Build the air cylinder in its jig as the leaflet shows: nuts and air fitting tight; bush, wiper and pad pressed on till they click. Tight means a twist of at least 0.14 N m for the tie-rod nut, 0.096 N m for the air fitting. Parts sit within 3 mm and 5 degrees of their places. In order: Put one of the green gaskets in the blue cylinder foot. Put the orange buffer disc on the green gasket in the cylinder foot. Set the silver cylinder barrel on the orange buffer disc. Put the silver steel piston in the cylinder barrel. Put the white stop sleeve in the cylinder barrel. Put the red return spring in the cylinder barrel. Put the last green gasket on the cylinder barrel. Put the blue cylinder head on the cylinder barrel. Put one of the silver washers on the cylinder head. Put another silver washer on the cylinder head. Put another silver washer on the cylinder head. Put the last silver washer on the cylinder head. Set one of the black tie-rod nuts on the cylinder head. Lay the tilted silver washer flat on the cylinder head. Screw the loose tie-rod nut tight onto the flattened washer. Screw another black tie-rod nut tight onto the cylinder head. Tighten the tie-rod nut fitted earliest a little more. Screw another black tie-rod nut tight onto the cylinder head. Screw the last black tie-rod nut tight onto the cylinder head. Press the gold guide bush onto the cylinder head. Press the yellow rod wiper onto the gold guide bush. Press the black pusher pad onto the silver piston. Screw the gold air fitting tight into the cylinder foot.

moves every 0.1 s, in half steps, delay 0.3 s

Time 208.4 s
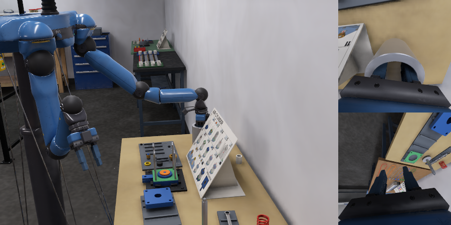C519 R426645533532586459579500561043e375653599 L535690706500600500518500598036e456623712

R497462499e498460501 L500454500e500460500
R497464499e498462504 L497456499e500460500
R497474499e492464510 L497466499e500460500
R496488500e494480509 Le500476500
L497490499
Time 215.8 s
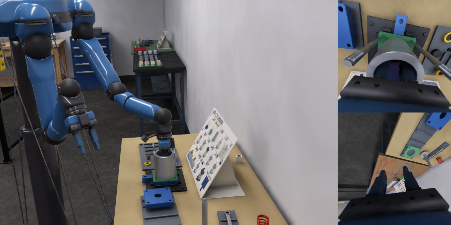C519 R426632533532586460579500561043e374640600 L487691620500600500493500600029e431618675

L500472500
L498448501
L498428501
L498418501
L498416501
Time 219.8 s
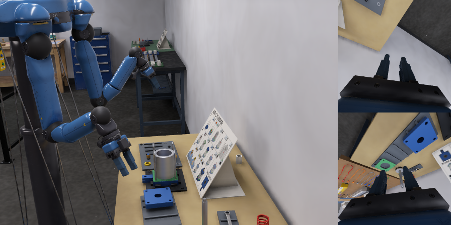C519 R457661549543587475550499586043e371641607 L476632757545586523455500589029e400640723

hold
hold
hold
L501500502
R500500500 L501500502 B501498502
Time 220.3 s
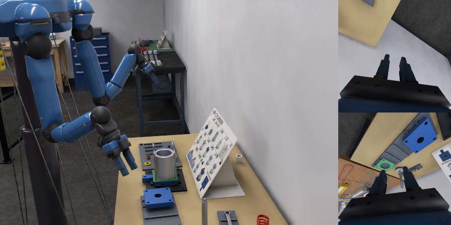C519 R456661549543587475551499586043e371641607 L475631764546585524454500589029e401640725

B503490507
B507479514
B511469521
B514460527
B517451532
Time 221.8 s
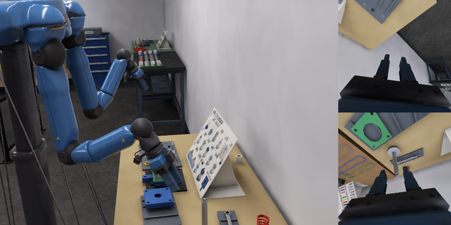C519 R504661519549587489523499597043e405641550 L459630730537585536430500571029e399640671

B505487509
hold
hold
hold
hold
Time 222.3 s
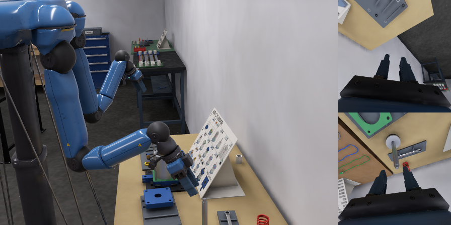C519 R514662514549587492518499598043e413641541 L458630723535585539426500568029e401640662

hold
hold
hold
hold
hold
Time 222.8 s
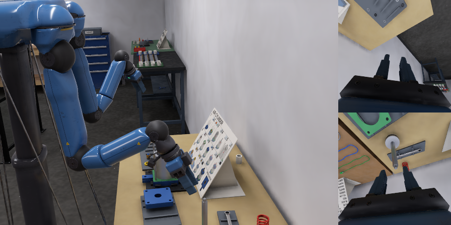C519 R513661515549587492518499598043e413641541 L457631724535585538426500568029e401640662

R509518503
R521540503498502501500
R528548499
R529548493
R531548492
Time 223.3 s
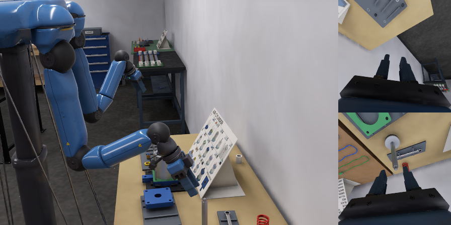C519 R515664516549587491518500598043e414641541 L457631724535585538426500568029e401640662

R527544494
R518536498
R509524499
R504512500
hold
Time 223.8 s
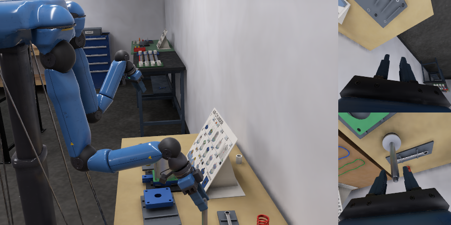C519 R523678514549587491519500598043e418640540 L457631724535585538426500568029e401640662

hold
R500500500500500500460
R498500501500500500460
R498498501500500500460
hold
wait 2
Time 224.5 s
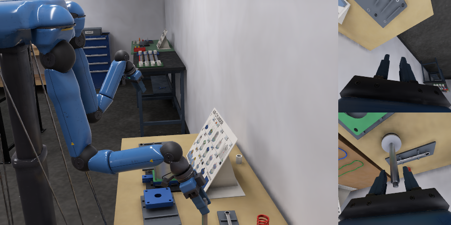C519 R523680514549587491519500598043e418640540 L457631724535585538426500568029e401640662

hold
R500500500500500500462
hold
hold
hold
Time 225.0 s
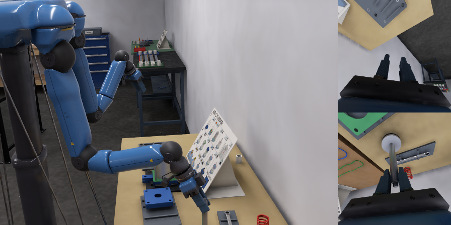C519 R524679514549587490519500598019e418640540 L457631724535585538426500568029e401640662

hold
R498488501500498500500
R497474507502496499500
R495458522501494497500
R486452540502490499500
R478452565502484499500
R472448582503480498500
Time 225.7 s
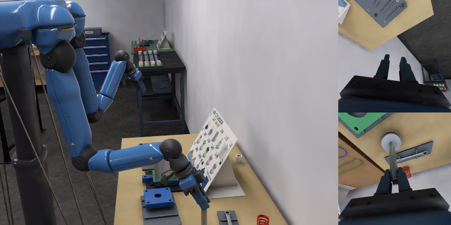C519 R523676515550587492517499599021e418640540 L458631724535585538426500568029e401640662

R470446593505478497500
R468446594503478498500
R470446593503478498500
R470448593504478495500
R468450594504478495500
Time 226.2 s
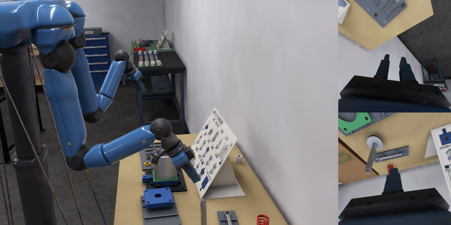C519 R516662536552585502500497600000e413641542 L457631724535585538426500568029e401640662

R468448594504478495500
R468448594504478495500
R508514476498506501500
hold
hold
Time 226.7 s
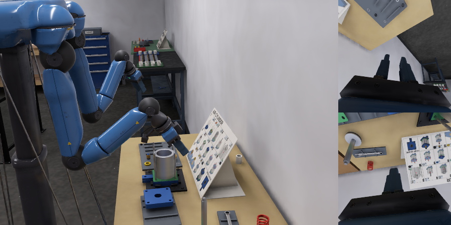C519 R507645564554582516478495597000e409641544 L457631724535585538426500568029e401640662

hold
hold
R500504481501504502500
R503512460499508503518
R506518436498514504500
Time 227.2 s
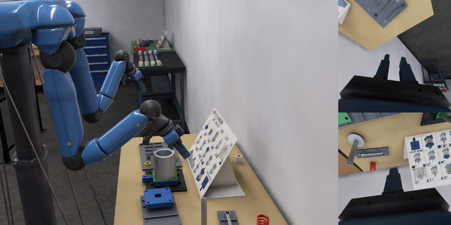C519 R510650556554583512484496599000e409641544 L457631724535585538426500568029e401640662

R506524417498520504534
R507526407497526507500
R507526405497528507528
R508524409495526503500
R506522417497524502500
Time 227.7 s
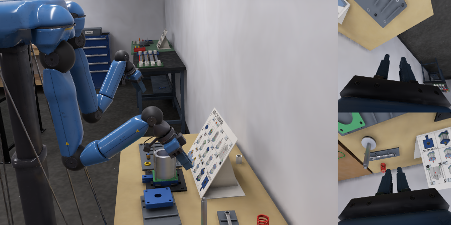C519 R511655538551586503500497600031e410641543 L457631724535585538426500568029e401640662

R504518436497516502500
R502512456498510501500
R502504477
R502500492
R499500498497500499500
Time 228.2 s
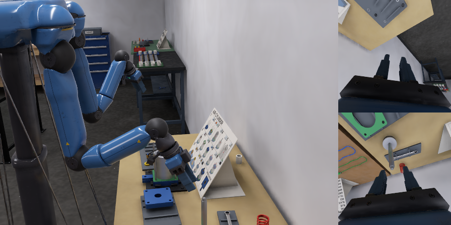C519 R513661518549587492518499598044e413641541 L457631724535585538426500568029e401640662

hold
hold
R509516499
R519534497
R530548495
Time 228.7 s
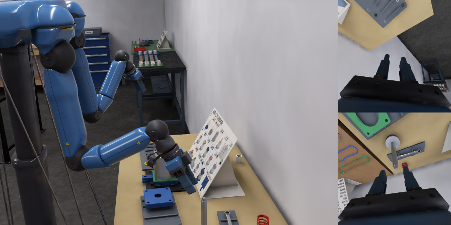C519 R513661517549587491518500598044e412641541 L457631724535585538426500568029e401640662

R533556495
R533554495
R528546496
R519532497
R508520497
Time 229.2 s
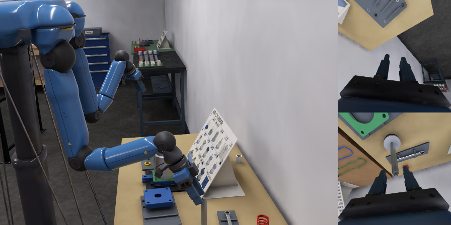C519 R520674516549587491519500598044e416640541 L457631724535585538426500568029e401640662

R502510499
hold
hold
R500498500500500500460
R500498500500500500460
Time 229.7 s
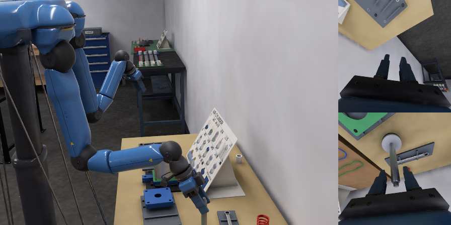C519 R523679515549587491518500598044e418640540 L457631724535585538426500568029e401640662

R500500500500500500460
hold
hold
R500498500500500500469
hold
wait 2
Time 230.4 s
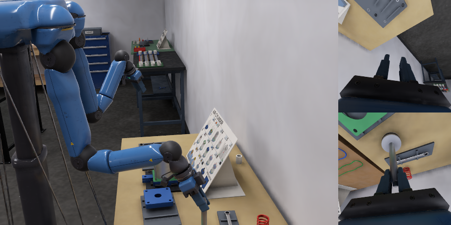C519 R523679515549587491518500598019e418640540 L457631724535585538426500568029e401640662

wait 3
R497486502
R495472508502498499500
R495458522501492497500
R488450541501488497500
R479444564503486498500
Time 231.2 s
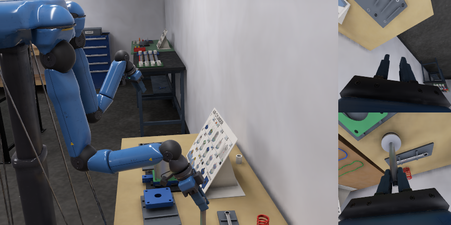C519 R522678516548587491518500598019e417640540 L457631724535585538426500568029e401640662

R472440582502482496500
R471440591502478496500
R470442593504478495500
R470442593503478493500
R470442593503478493500
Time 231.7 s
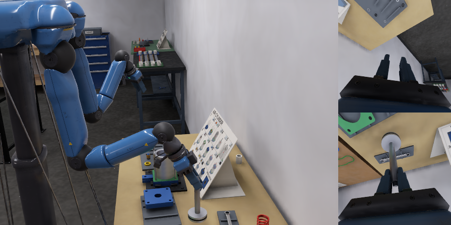C519 R517663534550586501502498600019e413641542 L457631724535585538426500568029e401640662

R470444593503478493500
R471444595505478492500
R469442596505478492500
R468442594503478493500
R470442593503480491500
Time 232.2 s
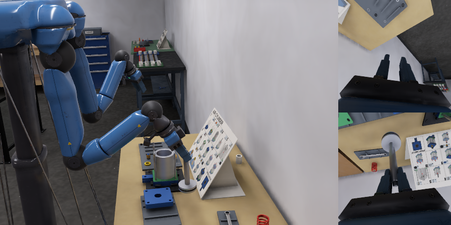C519 R509648560553584514482495598019e409641544 L457631724535585538426500568029e401640662

R471444595503480491500
R468444594503482491500
R470442593503484491500
R472442592502484492500
R471446588503486493500
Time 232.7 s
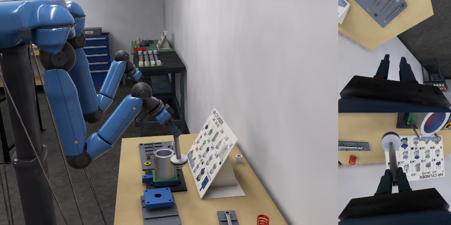C519 R500634585555580525464495593019e413641547 L457631724535585538426500568029e401640662

R476454570504490495500
R484466549502494496500
R492480524
hold
hold
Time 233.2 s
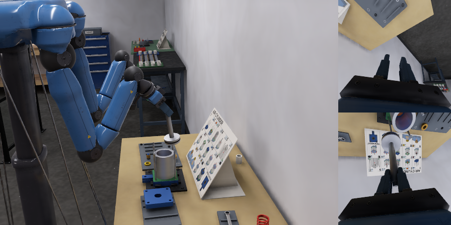C519 R493622606556577532454496589019e421639556 L457631724535585538426500568029e401640662

R499496498
R497496499501500497500
B500505496
R497496499502500499500 B500513488
B500522479
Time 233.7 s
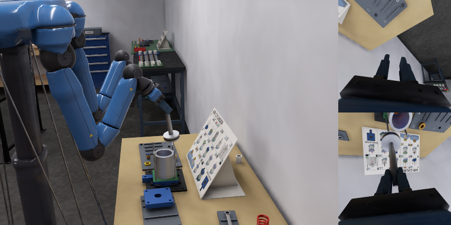C519 R493621607556576532454496589019e421639557 L457631724535585538426500568029e401640662

R498496508 B500529471
B500536465
B500542460
B500547455
B501549452
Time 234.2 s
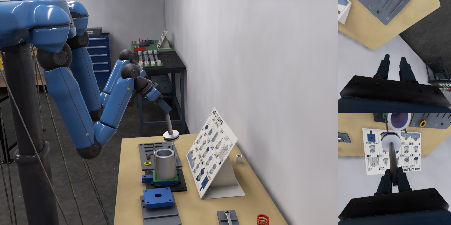C519 R492621608558576529460496592019e417639562 L465630728538585536431500573029e404640669

B501549452
B501548453
B501546455
B501542459
B500536464
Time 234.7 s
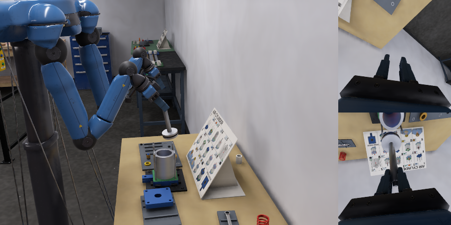C519 R491621615562576518477496597019e409639581 L485631737544585528445500584029e414640689

B499529471
B499521479
B500512488
hold
hold
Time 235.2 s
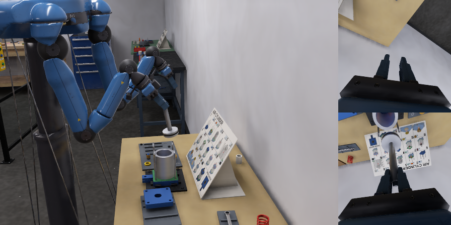C519 R491621620564576508491496600019e405639600 L503631742547586522458500591029e427640705

hold
hold
hold
hold
hold
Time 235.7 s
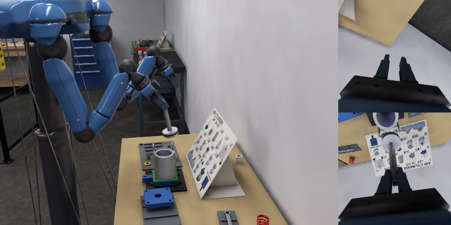C519 R491621619564576508492496600019e405639601 L504631741547585522458500591029e427640706

hold
hold
R498506501498500504500
R497516507498500511500
R497524509496500517500
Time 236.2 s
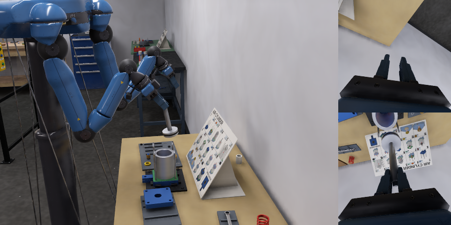C519 R491621620564576508492496600019e405639601 L504631741547585521458500591029e427640706

R497532509494500520500
R497546507495500518500
R497556502497498509500
R494548499
R494532499501500502500
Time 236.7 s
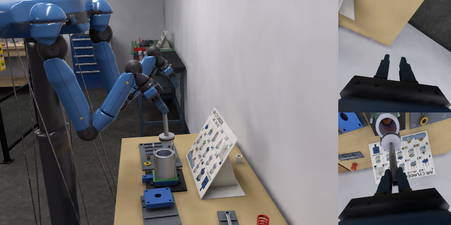C519 R491629621553585505492499600019e408638602 L504631741547585521458500591029e427640706

R496514500
hold
hold
hold
hold
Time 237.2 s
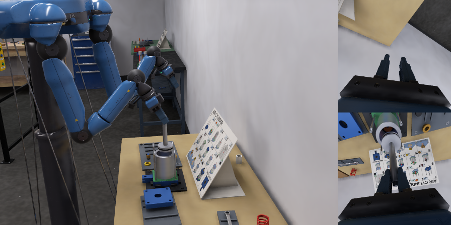C519 R490639621550587505492499600019e402639600 L504631741547585521458500591029e427640706

hold
hold
hold
hold
R498496501
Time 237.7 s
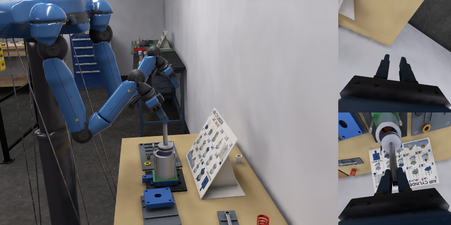C519 R490639621550587505492499600019e402639601 L504631741547585521458500591029e427640706

hold
R497498499
R493500497
R492504495
R492504495
R492504495498500501500
R492504495
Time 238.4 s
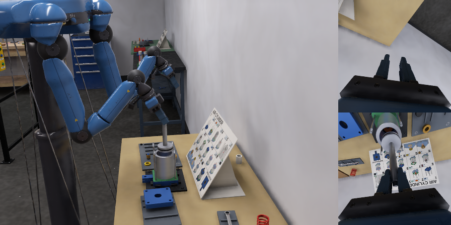C519 R490640621550587505492499600019e401640600 L504631741547585521458500591029e427640706

R493506497
R497506499
R497506499
R497506499
R498508501
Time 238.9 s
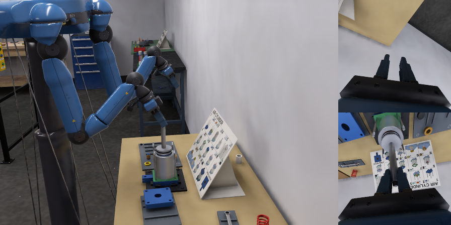C519 R488642620549587504492500600019e399640599 L504631741547585521458500591029e427640706

R498508501
R497504499
hold
hold
hold
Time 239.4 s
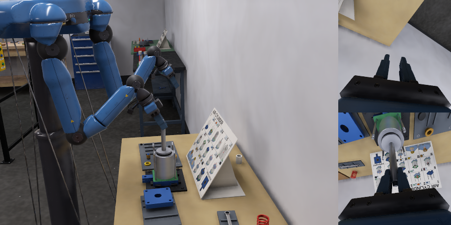C519 R488645620549587504492500600019e397640599 L504631741547585521458500591029e427640706

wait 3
R497496499
hold
hold
R497520499
R497546499
R497560499
R497564499
R497560499
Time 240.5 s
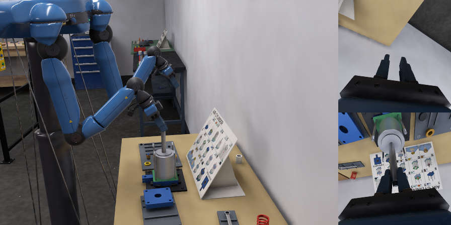C519 R488651620550587504492500600019e393641598 L504631741547585521458500591029e427640706

R497548499
R497532499
R497518499
hold
R497498499
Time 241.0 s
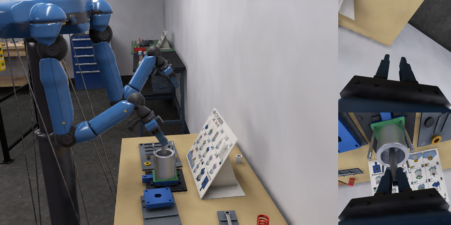C519 R488666620550587504492500600019e387641596 L504631741547585521458500591029e427640706

hold
hold
R497500499500500500515
R497500499500500500513
hold
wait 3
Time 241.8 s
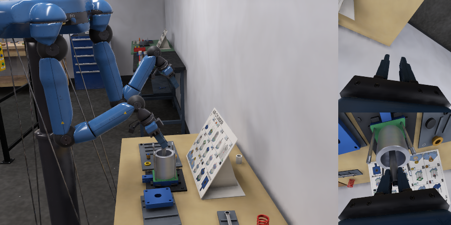C519 R488667620550586504492500600019e386641595 L504631741547585521458500591029e427640706

R500484500
R500456500
R500438500
R500434500
R500450500
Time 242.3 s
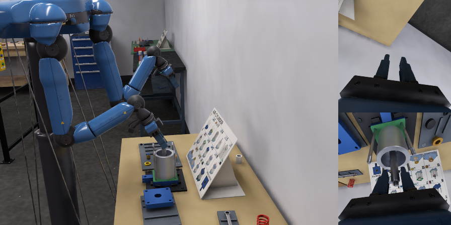C519 R488664620550587504492500600032e388641596 L504631741547585521458500591029e427640706

R501476502
hold
hold
hold
hold
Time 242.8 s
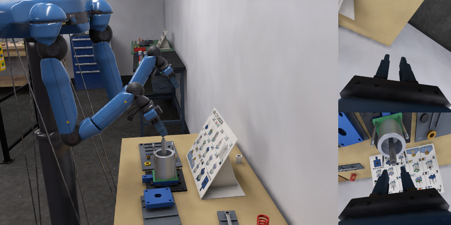C519 R488652620550587504492500600032e392641597 L504631741547585521458500591029e427640706

hold
R502500499
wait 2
R500500500
hold
R501498497 L502500496
R499490484501506502500 L517502482498506501500
R499480465499512503500 L535504465498514504504
R496474436499516503500 L553506446496526505500
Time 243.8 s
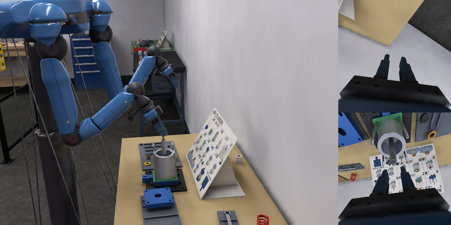C519 R488652620550587504492500600032e393641597 L504631741547585521458500591029e427640706

R493472412500522504500 L569506429494536506500
R486474397502524506500 L575508420494544506500
R481474393500526504500 L575508420492552505503
R475474392498528504500 L574506419489558505500
R470474395498528504500 L573506417485560503503
